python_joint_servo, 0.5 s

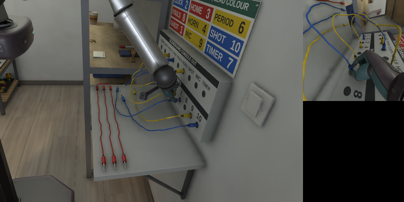R joints 16 77 -6 63 -100 -56 -3, 707 -63 152, 63 6 -77, -7 100 2, 1, tips 17 37 124, 16 60 125, 7 45 63, -10 43 56, -22 42 51. Torso joints 941. Base. Camera 350 -807 607, 28 81 -51, 96 -25 13
arm.servo_j([0.280, 1.341, -0.106, 1.103, -1.746, -0.977, -0.052])
arm.gripper.move(0.001)
arm.move_thumb(0.017, 0.037, 0.124)
arm.move_index(0.016, 0.060, 0.125)
arm.move_middle(0.007, 0.045, 0.063)
arm.move_ring(-0.010, 0.043, 0.056)
arm.move_little(-0.022, 0.042, 0.051)
torso.move(0.941)
base.move(0.000, 0.000, 0.000)

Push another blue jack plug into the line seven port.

arm.servo_j([0.281, 1.336, -0.103, 1.119, -1.739, -0.971, -0.069])
arm.gripper.move(0.002)
arm.move_thumb(0.017, 0.035, 0.124)
arm.move_index(0.016, 0.062, 0.125)
arm.move_ring(-0.011, 0.043, 0.055)
arm.move_little(-0.022, 0.041, 0.051)
